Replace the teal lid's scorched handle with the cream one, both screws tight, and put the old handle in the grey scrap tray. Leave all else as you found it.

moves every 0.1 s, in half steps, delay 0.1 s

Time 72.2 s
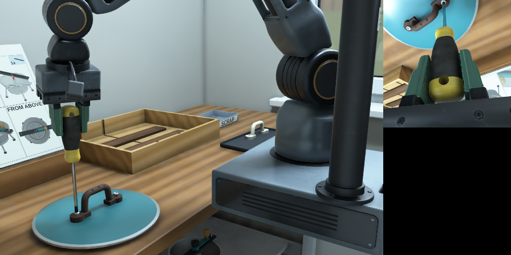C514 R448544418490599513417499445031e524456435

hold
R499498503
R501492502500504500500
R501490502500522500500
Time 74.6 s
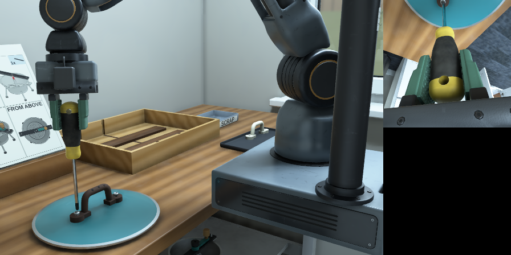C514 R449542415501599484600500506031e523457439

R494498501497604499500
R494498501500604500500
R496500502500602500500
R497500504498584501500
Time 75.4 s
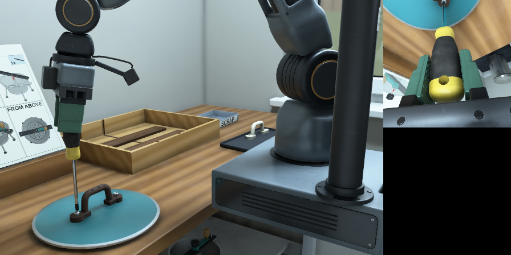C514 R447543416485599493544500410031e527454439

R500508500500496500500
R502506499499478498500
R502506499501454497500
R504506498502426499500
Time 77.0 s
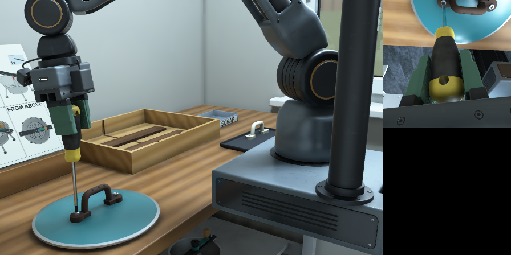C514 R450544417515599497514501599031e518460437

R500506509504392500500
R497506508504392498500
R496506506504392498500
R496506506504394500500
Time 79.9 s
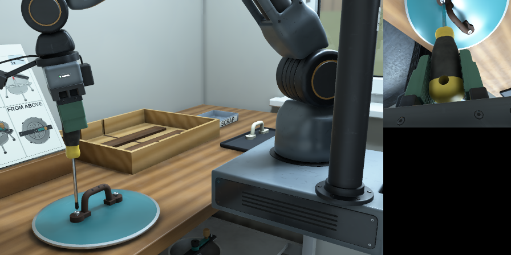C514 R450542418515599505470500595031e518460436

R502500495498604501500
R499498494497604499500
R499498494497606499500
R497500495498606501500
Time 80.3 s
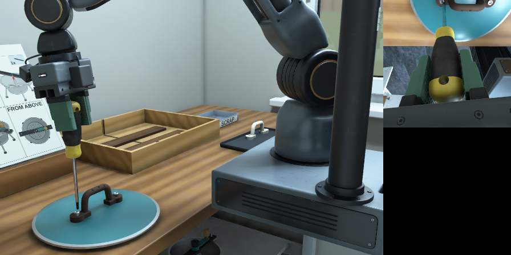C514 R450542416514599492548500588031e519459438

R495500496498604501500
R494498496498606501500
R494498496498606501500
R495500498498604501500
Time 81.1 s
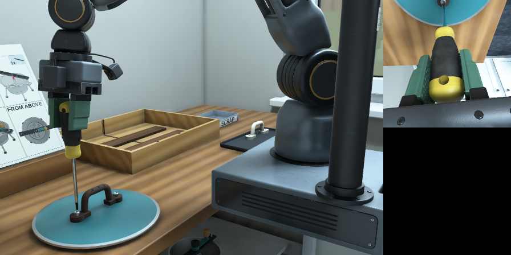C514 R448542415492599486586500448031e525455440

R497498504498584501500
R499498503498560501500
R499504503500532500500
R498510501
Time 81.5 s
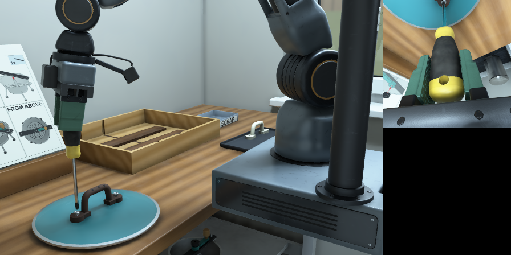C514 R447543416485599493544500410031e527454439

R500512500500502500500
R502508499500498500500
R502506499502476499500
R502506499501452497500
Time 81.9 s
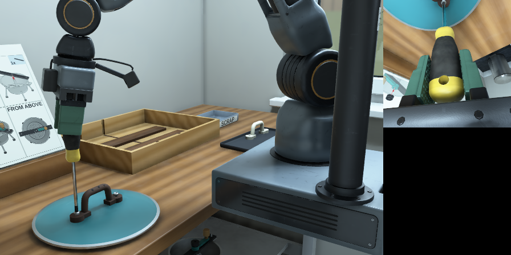C514 R447544416485599492546500411031e527454439

R504506498501424497500
R506506499502400499500
R508506498504390498500
R509506500504390498500
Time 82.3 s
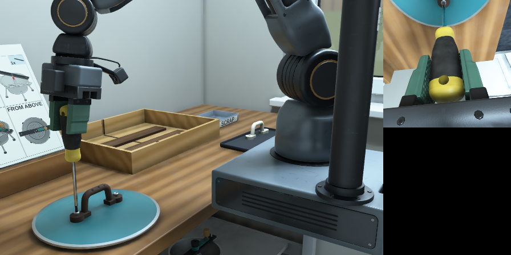C514 R448544415492599485589500455031e525455440

R508506503504388498500
R508506503504388498500
R506506504504388498500
R507506505504390498500
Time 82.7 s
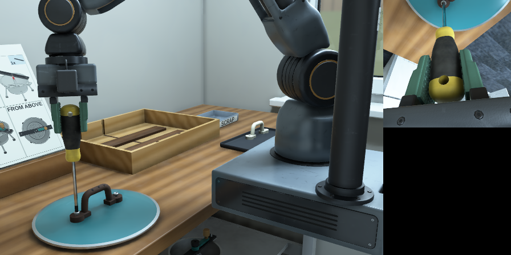C514 R449544415505599485593501537031e522457439

R507506505504388498500
R506506508504388498500
R505506509504388498500
R502506508504390498500
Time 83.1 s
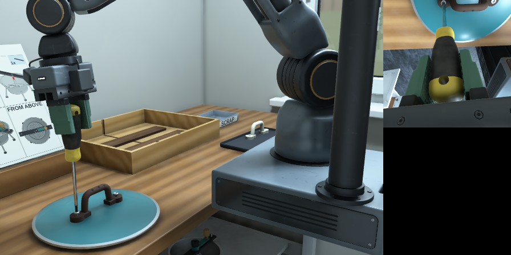C514 R450544416515599495525501597031e518460437

R500506509506388499500
R499506507506388499500
R497506508504388498500
R495506507504388498500
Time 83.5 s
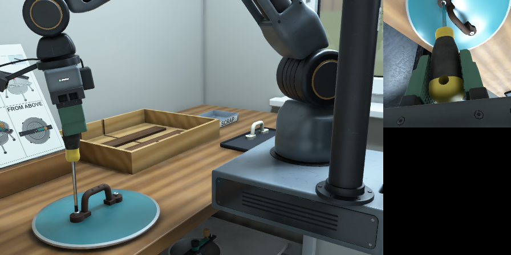C514 R450544418513599508445500583031e518460435

R496506505504388500500
R496506505504390500500
R493506504504388500500
R494506501504388500500
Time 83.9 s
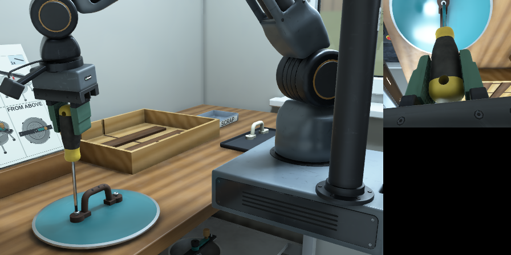C514 R449544418503599515403499525031e520459435

R493506499504390500500
R493506499503392501500
R496506500502410499500
R497506499503434501500
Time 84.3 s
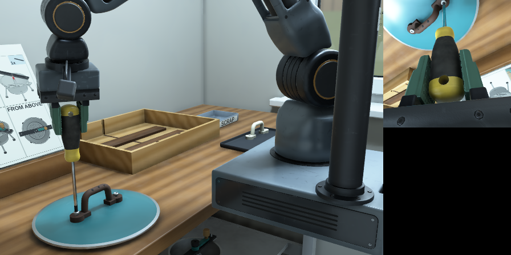C514 R447544418490599512419499442031e524456436

R499506498503466501500
R498506501502488499500
hold
hold
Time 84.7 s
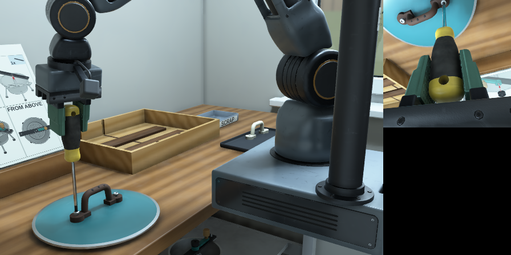C514 R447544418488599511428499430031e525456436

R501496502500500500505
R501484502
R505462504500502500500
R510448511500508500500
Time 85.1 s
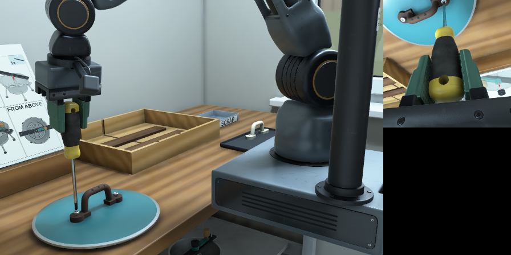C514 R448540418489599511428499431031e527455437

R525448528500524500500
R542458546502540499500
R560474568502560499500
R574490583502574499500
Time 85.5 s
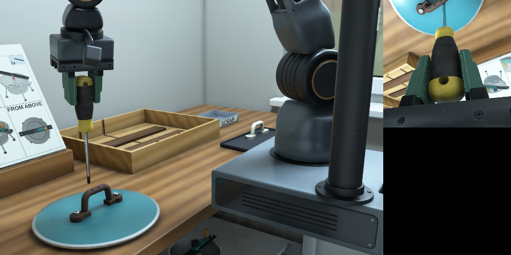C514 R456531428492599515410500455031e536450441

R580498591502580499500
R584500594502582499500
R586502593504584498500
R585502591504584500500
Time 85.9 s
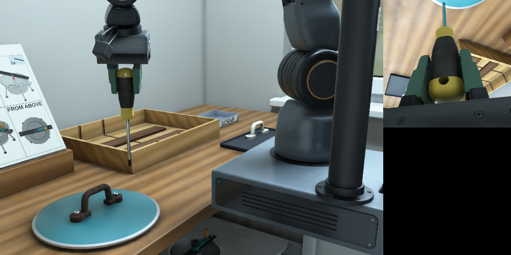C514 R472531446501598518400500508031e546447446

R587500591504584500500
R587500591504584500500
R585500591504584500500
R584500590505584502500
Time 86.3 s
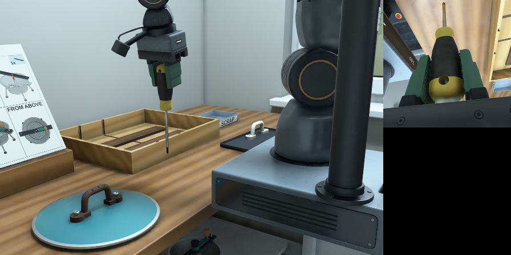C514 R493531468514598515431498572031e562445449

R584500590505584502500
R584500590505584502500
R584500590505584502500
R584500590506584504500
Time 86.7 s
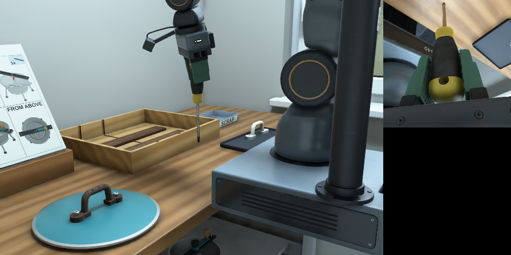C514 R509531484519598509479495598031e568445446

R584500590508584503500
R581500589508584503500
R580500587506584504500
R581502589507584505500
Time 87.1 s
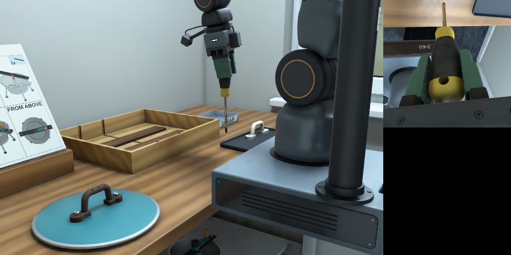C514 R527531503519598501542491590031e567445444

R579502590509582504500
R578500591509582504500
R578500591509584504500
R578502591509582504500
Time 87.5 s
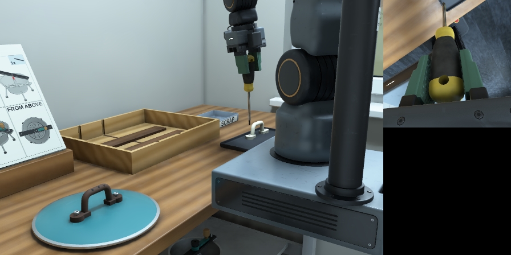C514 R544531522514599495588490547031e562445451

R579502592510582506500
R576502592511582508500
R577502593511584508500
R574504592511580508500
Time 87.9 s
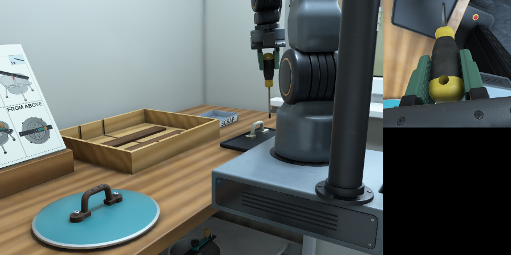C514 R563531544505600495597494477031e562448469

R564514582510570506500
R551526564507556505500
R533544544506536504500
R520558526503520501500
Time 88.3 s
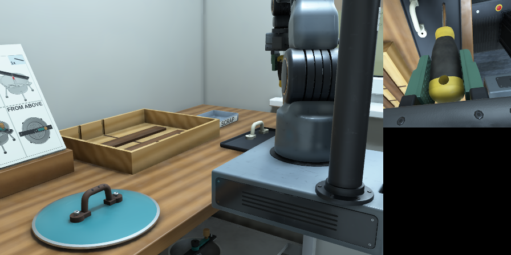C514 R573536558500600499580499440031e565452479

R507562510
R502558504
R500546500
R500532500503500501500
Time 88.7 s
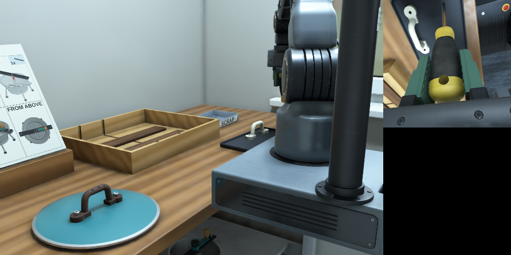C514 R575550560500600499577499436031e566456488

R500518500
R497508499500500500500
R492508493
R485512483
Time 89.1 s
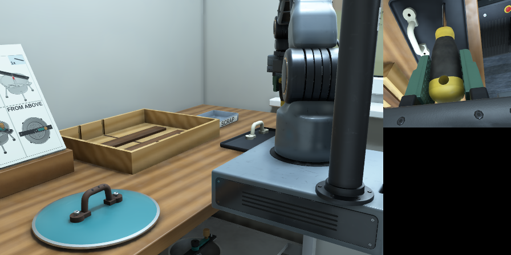C514 R574552559500600501577500436032e566456488

R475518468
R466526459
R458536454
R456544448
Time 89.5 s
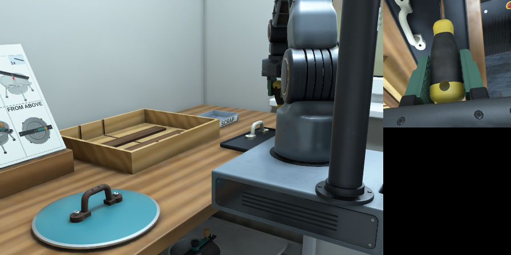C514 R568555552500600501577501436032e565454485

R456550448
R457552450
R460560457
R466562464
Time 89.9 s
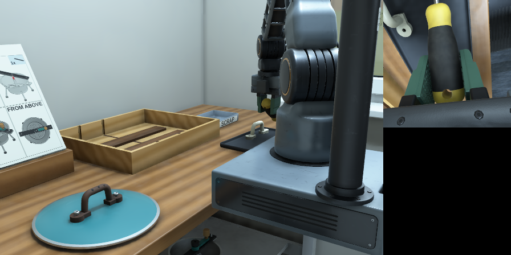C514 R559566541501600500577500436032e561453484

R473562469
R479560477499500503500
R485558483
R487552488
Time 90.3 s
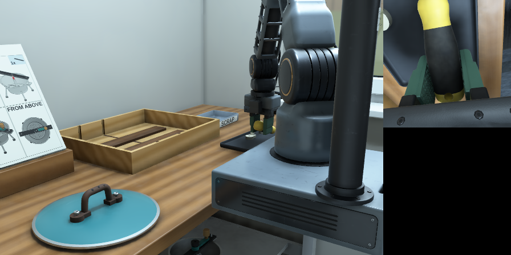C514 R553581535500600500577500436032e557458492

R491544491
R495534494
R498522496
R499512498
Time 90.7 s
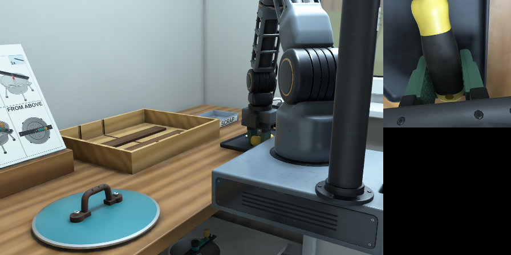C514 R552589533500600500577500436032e556462497

R500506500
hold
hold
R500504500500500500510
hold
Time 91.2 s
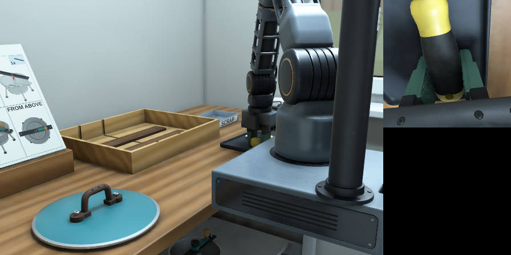C514 R552589533500600500577500436032e556463498

hold
hold
hold
hold
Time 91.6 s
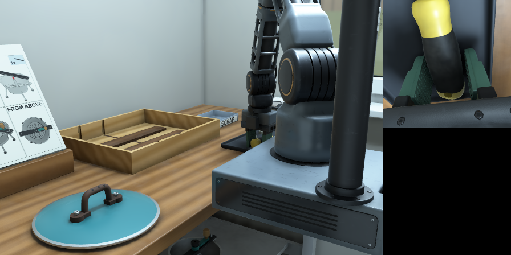C514 R552589533500600499577499436041e556463498

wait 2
R500494500501500502540
R500484500501500502540
R500464500500500500540
R497446499500498500540
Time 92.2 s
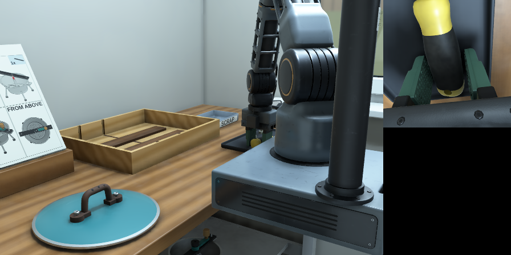C514 R552588533500600500577500436042e556462496

R487438496503496501540
R470438490503492501535
R441452481502484504500
R416470471503476505500
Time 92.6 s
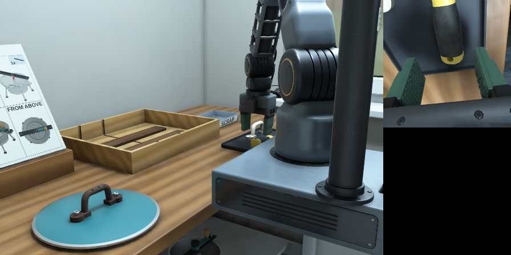C514 R549575532499600501579501438067e556455485

R392486461505468506500
R379498452507464505500
R376502442508462507500
R381502437508462507500
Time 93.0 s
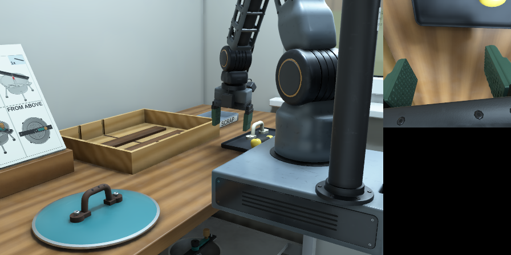C514 R527571524495600504590506458084e549452477

R389502433508462507500
R393502427508460507500
R401500420510460506500
R408500417512462505500
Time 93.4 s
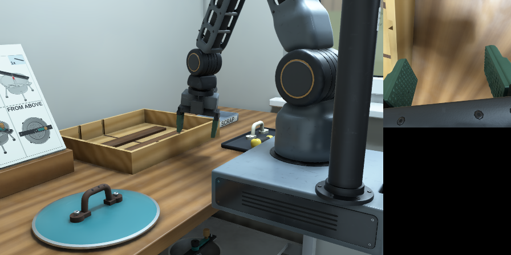C514 R503571509489599509598512486084e541452471

R413502412512462505500
R419502407512462505500
R427502400512462505500
R435502394511462503500
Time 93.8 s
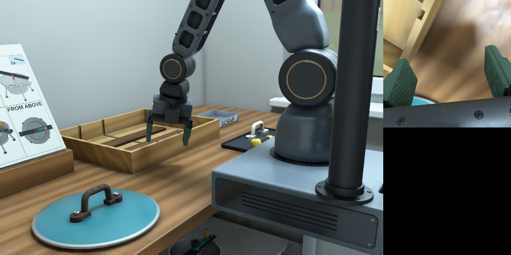C514 R482571488482597515597515520084e533452460

R441502389513462503500
R445502384514462502500
R453502381514462502500
R459504375514462502500
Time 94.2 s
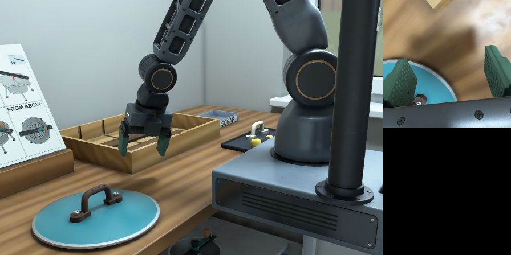C514 R470571464477595519587512548084e528453449

R468502371514464502500
R474502370516464501500
R480502378513468500500
R488502396511474499500
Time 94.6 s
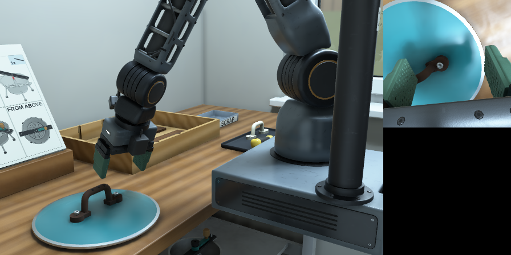C514 R464572440471593523572506569084e525455439

R492502428509482500500
R495502455504488500500
R498500479
R500500496500498500500
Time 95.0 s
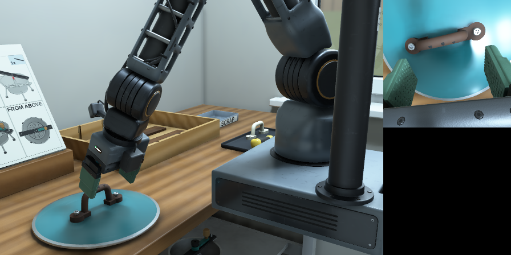C514 R462572423468591525561500579084e524458431

hold
hold
R499502503500496500500
R495504507500494500500
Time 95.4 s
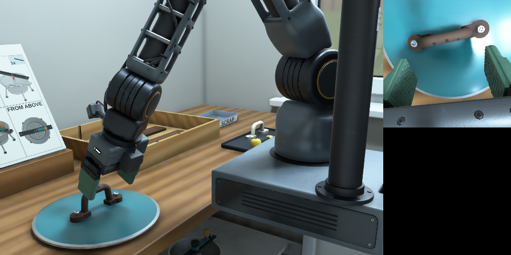C514 R462572423467591525561500580084e523458431

R488510513500492500500
R481516516500492500500
R478522518500494500500
R476524519500496500500
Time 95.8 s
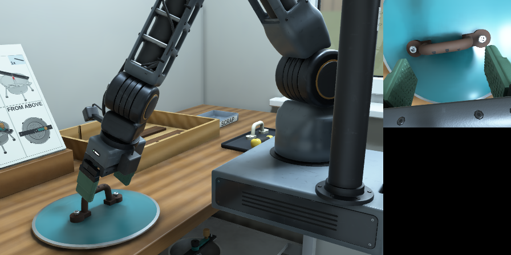C514 R459575426466591523556500583084e520460432

R478522514
R483516511
R490510507
R496504505
